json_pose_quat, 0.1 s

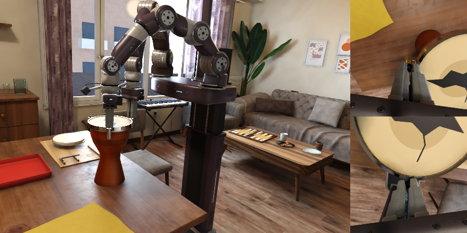R 360 -7 292, 0 1 -100, 33 -94 0, 9. L 514 83 292, 0 -1 -100, -42 -91 1, 9. Base. Camera 945 935 575, -65 -72 -24, -75 65 8
{"right": {"position": [0.360, -0.007, 0.292], "rotation": [0.002, -0.986, -0.170, -0.001], "gripper": 0.009}, "left": {"position": [0.514, 0.083, 0.292], "rotation": [0.004, 0.977, -0.214, 0.000], "gripper": 0.009}, "base": [0.000, 0.000, 0.000]}

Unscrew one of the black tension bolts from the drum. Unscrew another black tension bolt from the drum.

{"right": {"position": [0.360, -0.006, 0.293], "rotation": [0.002, -1.000, 0.030, -0.001], "gripper": 0.024}, "left": {"position": [0.514, 0.082, 0.291], "rotation": [0.004, 0.915, -0.404, -0.001], "gripper": 0.024}}
